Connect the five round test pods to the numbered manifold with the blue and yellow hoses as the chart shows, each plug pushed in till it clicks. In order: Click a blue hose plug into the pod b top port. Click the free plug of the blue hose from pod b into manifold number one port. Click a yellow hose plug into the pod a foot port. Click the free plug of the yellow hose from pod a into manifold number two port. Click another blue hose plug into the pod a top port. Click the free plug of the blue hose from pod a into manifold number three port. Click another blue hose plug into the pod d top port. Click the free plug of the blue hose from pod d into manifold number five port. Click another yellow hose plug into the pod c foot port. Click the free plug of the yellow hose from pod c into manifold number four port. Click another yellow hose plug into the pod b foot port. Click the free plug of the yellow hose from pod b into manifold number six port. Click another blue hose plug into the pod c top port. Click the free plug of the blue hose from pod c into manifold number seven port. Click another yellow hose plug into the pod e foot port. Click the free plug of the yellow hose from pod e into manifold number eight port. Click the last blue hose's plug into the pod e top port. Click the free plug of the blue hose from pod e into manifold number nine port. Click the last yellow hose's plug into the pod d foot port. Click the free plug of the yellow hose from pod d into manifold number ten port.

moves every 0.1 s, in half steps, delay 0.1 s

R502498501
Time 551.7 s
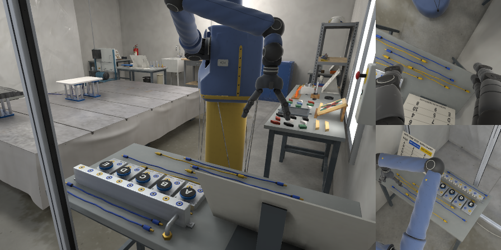C520 R586577505500600500599500487152t500408677i515590678m485590678e491455543

R502494501
R502486501e499492498
R502474501e501480498
R502462501e501468498
R503454503e499462498
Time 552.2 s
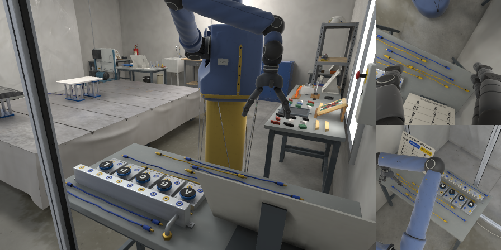C520 R586574505500600500599500487152t500408677i515590678m485590678e491451543

R503444503e500454500
R502442501e500454500
R502450501e500458500
R502458501e501464498
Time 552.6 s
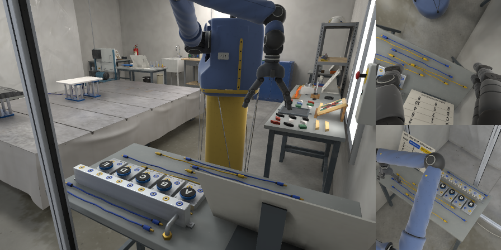C520 R586563505500600500599500487152t500408677i515590678m485590678e491440544

R503458503e501464498
R503458503e501464498
R503460503e499466498
R502460501e499466498
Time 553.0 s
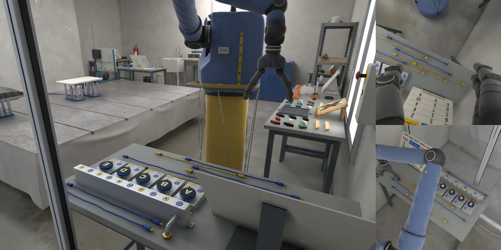C520 R586554505500600500599500487152t500408677i515590678m485590678e491432544

R502460501e499466496
R502454501e501462498
R503456503e501462498
R503458503e501464498
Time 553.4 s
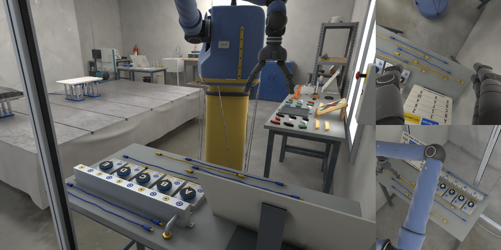C520 R586546505500600500599500487152t500408677i515590678m485590678e491423544

R503460503e501464496
R502454501e499460498
R502454501e499460498
R502454501e499460498
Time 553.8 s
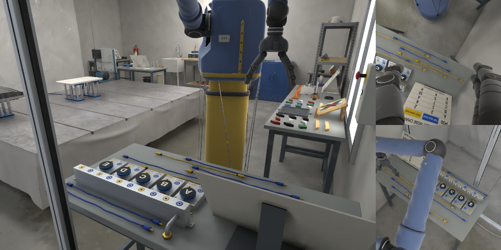C520 R586537505500600500599500487152t500408677i515590678m485590678e491415544

R503458503e501464496
R503466503e501466496
R503478503e501478496
R502488501
